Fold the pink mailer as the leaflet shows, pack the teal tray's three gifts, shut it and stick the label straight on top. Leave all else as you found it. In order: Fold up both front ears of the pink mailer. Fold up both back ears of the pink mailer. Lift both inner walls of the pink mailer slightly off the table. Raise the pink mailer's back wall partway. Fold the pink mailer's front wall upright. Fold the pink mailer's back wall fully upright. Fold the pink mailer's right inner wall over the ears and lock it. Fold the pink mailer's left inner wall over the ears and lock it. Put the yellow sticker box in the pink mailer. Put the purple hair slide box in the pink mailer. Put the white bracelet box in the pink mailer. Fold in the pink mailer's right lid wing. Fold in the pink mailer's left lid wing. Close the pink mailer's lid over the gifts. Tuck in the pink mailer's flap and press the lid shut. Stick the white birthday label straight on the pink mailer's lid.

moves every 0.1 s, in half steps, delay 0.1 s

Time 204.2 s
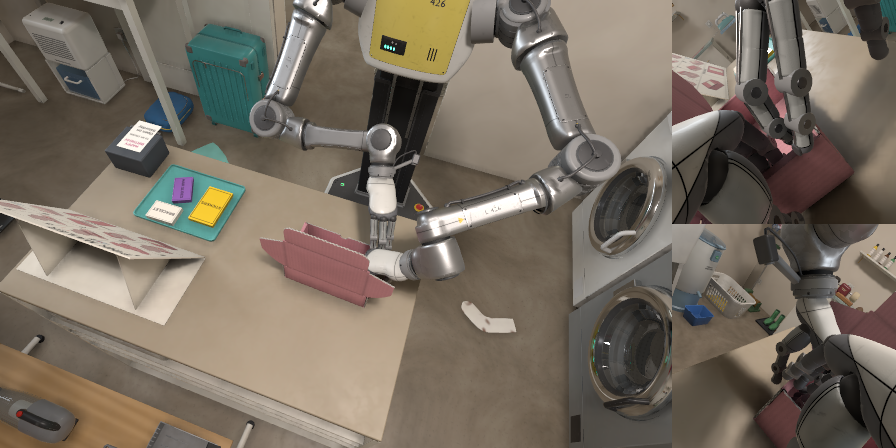C557 R541704379500598479499479402103t509490633i525613635m506612636r489613632e466682456 L536715352492600496592505462030t515472634i525426635m506426635r489425631e633637383

L500496504i500499501m500500501
hold
Lr499500501
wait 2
R500484504 L501480503
R500466504 L501456503
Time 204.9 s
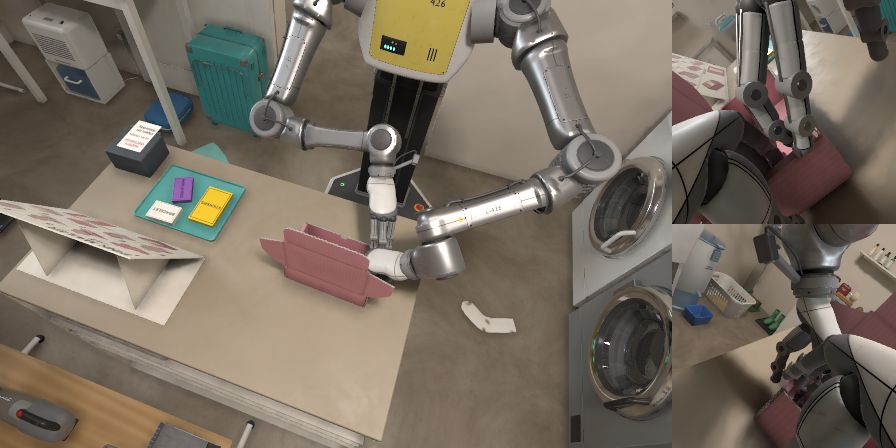C557 R541704379500598479499479402103t509490633i525613635m506612635r489613632e466681455 L536714352492600496592505462032t515473634i525425636m506426636r488425632e634636383

R501448503 L499430502
R495444504500498500500e491476477 L498416503500498500500t500502500i500499500m500498500r500498500
R464458512500486500500 L493422503498496496500t499505500i500495500m500495500r500495500
R429476521500472500500 L491438504498492492500t500502501i500499500m500498500r500499500
R408486529500468500500t500497498i500503498m500504498r500504498 L498458506499486494500t499503500i500497500m500497500r500497500e503466495
